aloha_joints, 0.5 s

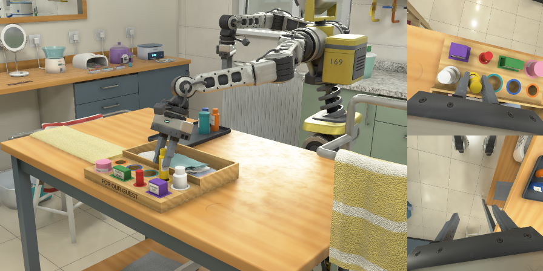R joints 100 10 -92 86 -80 90 -121, 429 25 183, 0 1 -100, -31 95 1, 75. L joints 97 112 -105 61 78 -62 -145, 136 819 88, 6 39 -92, 99 -15 0, 26. Torso joints 433. Base. Camera -643 1752 553, 54 -78 -31, -82 -57 1
[1.699, 1.957, -1.825, 1.072, 1.365, -1.084, -2.528, 0.24, 1.743, 0.167, -1.608, 1.504, -1.399, 1.568, -2.118, 0.68, 0.433, 0.000, 0.000, 0.000]

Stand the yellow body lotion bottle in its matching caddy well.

[1.703, 1.952, -1.847, 1.064, 1.373, -1.069, -2.526, 0.21, 1.743, 0.167, -1.609, 1.504, -1.399, 1.568, -2.118, 0.68, 0.433, 0.000, 0.000, 0.000]
